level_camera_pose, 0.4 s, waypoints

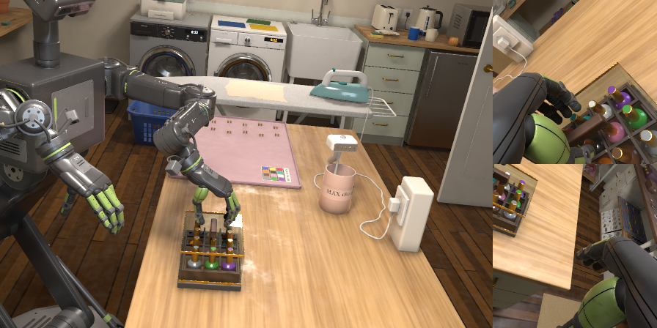R -249 569 930, 0 100 0, 97 0 -24, 96, tips 15 -12 123, 21 106 124, 4 106 125, -13 107 122, -28 104 102. L -6 654 1105, 5 100 -2, -100 5 2, 45, tips 16 -17 124, 21 -77 126, 4 -77 126, -12 -74 122, -28 -78 110. Base. Camera 1626, 4 41 91, 99 -11 0
R438642483500600500597500476096t500500500i500500500m500500500r500500500l500500500 L498664526505600498400505502045t500500500i500500500m500500500r500500500l500500500 B500500500

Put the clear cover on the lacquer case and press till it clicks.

R438642483501600500597499476096 L496648530505600498400505502060t499507500i500494500m500493500r500489499l501492499
